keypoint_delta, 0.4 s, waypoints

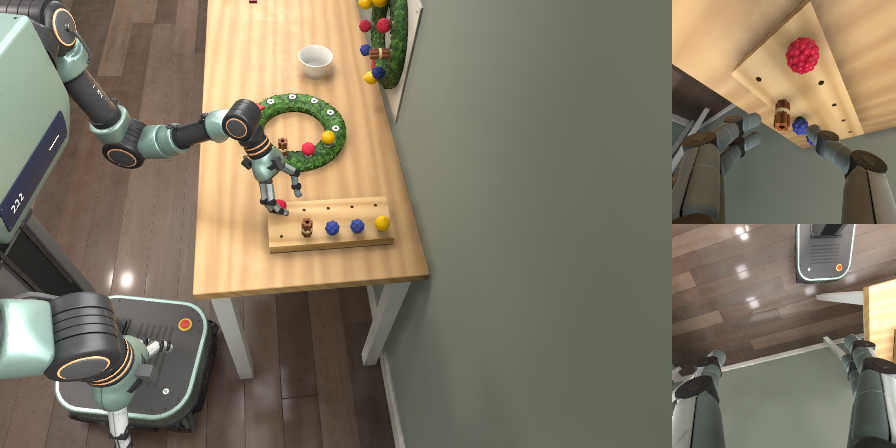R -233 706 173, 0 100 0, 8 0 100, 126, tips 0 -75 146, 12 74 147, -12 74 147. L -57 913 691, 43 86 -27, 53 0 85, 50, tips 0 34 146, 12 -33 147, -12 -33 147. Base. Camera 1048, 5 82 57, 100 -6 0

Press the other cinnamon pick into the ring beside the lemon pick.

R500500500501500501501500501 L519513487494500490506500510t500494499i500505500m500505499 B500500500
